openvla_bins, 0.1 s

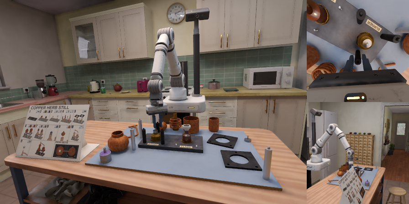R 25 133 881, 7 98 20, -95 13 -30, 25. Base. Camera 402, -7 -98 -20

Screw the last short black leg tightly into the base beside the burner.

128 128 128 125 83 119 58 128 128 128
